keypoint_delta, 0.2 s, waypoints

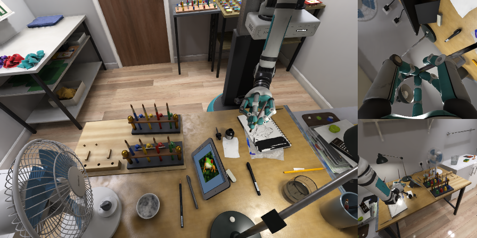R 245 487 384, -36 22 -91, 93 -2 -37, 7, tips 0 -7 131, 27 -3 147, 6 12 133, -7 12 134, -29 -6 149. Base. Camera 668, -5 76 65, 100 7 0

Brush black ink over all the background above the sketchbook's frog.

R529499474524530499512529506t500500500i500506499m499494497r503494496l503507498 B500500500
